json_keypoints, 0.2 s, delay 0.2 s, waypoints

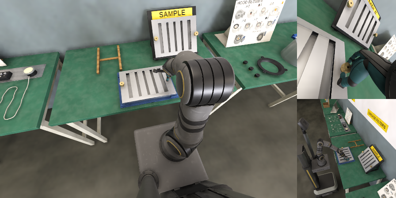R 453 -89 41, -1 0 -100, 83 -56 -1, 19, tips 14 17 91, 14 62 91, 6 36 62. Base. Camera 4 144 602, 49 -11 -86, -22 -98 0
{"arm": {"points": [454.6, -88.8, 161.0, 437.1, -78.0, 41.1, 469.7, -99.9, 40.8], "thumb": [13.7, 17.2, 90.8], "index": [13.7, 61.6, 91.4], "middle": [5.6, 36.4, 62.3]}, "base": [0.0, 0.0, 0.000]}

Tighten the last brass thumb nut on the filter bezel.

{"arm": {"points": [455.2, -88.4, 160.9, 434.6, -83.4, 41.0, 473.4, -93.9, 40.7], "thumb": [13.0, 17.1, 90.8], "index": [13.8, 62.1, 91.3], "middle": [5.6, 36.5, 62.5]}, "base": [0.0, -0.7, 0.000]}
